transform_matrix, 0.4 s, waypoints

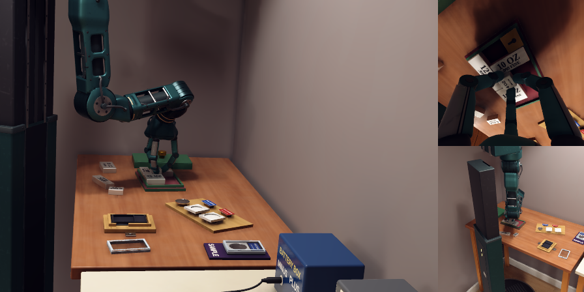R 197 258 902, 0 -1 -100, 86 -51 0, 21, tips 0 -23 152, 11 6 151, -18 10 151. Base. Camera 814 -1527 1393, -23 95 -21, 96 25 7
matrix: 0.509 0.861 -0.002 0.197 0.861 -0.509 -0.010 0.258 -0.009 0.003 -1.000 0.902; gripper: 0.021; thumb: 0.000 -0.023 0.152; index: 0.011 0.006 0.151; middle: -0.018 0.010 0.151
base: 0.000 0.000 0.000

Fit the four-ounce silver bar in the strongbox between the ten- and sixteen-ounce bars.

matrix: 0.509 0.861 -0.002 0.196 0.861 -0.509 -0.009 0.257 -0.009 0.003 -1.000 0.900; gripper: 0.007; thumb: 0.000 -0.014 0.147; index: 0.007 0.002 0.149; middle: -0.009 0.004 0.146
